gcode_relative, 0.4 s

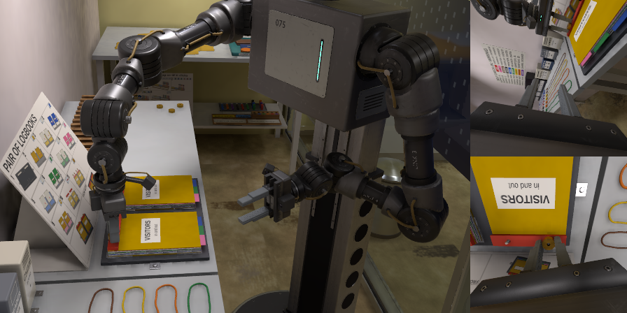R 608 -59 903, 0 -1 -100, 30 96 -1, 24. L 366 113 969, 99 -6 -10, -10 1 -100, 40. Base. Camera 1024 861 1616, -57 -68 -46, -78 62 5

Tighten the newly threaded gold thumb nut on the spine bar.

T1 G91 G1 X-0.7 Y0.6 Z0.0 A0.0 B0.0 C-0.2 S38.7
